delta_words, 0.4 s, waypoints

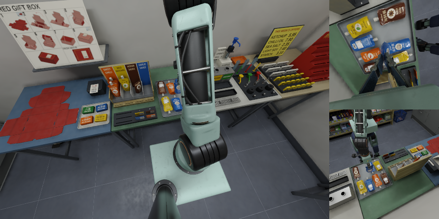R 104 574 558, 0 100 0, 17 0 -99, 10. Base. Camera 757, 0 87 50, 100 0 0

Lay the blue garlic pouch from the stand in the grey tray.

R right 64 down 17 near 15 ccw 3 close 1 B500500500
